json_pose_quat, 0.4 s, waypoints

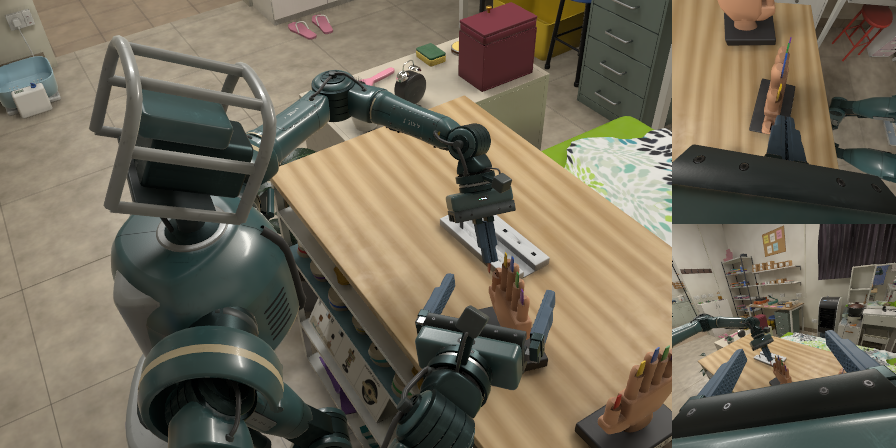R 411 -196 1241, 50 86 -7, 86 -49 13, 110. L 496 147 959, 8 -58 -81, -99 -13 0, 1. Base. Camera 242 -760 1878, -1 75 -66, 99 -7 -10
{"right": {"position": [0.411, -0.196, 1.241], "rotation": [0.302, -0.609, -0.405, -0.612], "gripper": 0.110}, "left": {"position": [0.496, 0.147, 0.959], "rotation": [0.200, 0.716, -0.627, 0.232], "gripper": 0.001}, "base": [0.000, 0.000, 0.000]}

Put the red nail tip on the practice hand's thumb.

{"right": {"position": [0.411, -0.195, 1.241]}, "left": {"position": [0.513, 0.149, 0.951], "rotation": [0.200, 0.716, -0.626, 0.234], "gripper": 0.000}}
